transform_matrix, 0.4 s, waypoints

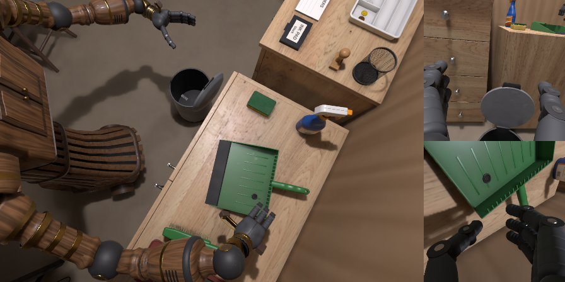R 686 -479 911, 54 21 -81, 61 57 55, 33, tips 0 -27 145, 23 25 146, 0 25 147, -23 25 147. L 612 334 747, 66 -74 -7, -75 -67 1, 126, tips 0 76 145, 23 -74 147, 0 -74 147, -23 -74 147. Camera 567 -364 1740, 4 19 -98, 97 -26 -1
right matrix: -0.581 0.607 0.543 0.686 0.793 0.572 0.209 -0.479 -0.184 0.552 -0.813 0.911; gripper: 0.033; thumb: 0.000 -0.027 0.145; index: 0.023 0.025 0.146; middle: 0.000 0.025 0.147; ring: -0.023 0.025 0.147
left matrix: 0.057 -0.746 0.664 0.612 -0.043 -0.666 -0.744 0.334 0.997 0.014 -0.070 0.747; gripper: 0.126; thumb: 0.000 0.076 0.145; index: 0.023 -0.074 0.147; middle: 0.000 -0.074 0.147; ring: -0.023 -0.074 0.147

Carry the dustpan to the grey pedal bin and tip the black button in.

right matrix: -0.849 0.377 0.369 0.663 0.523 0.695 0.494 -0.475 -0.070 0.612 -0.787 0.908; gripper: 0.034
left matrix: 0.056 -0.746 0.664 0.612 -0.043 -0.666 -0.745 0.334 0.997 0.014 -0.070 0.747
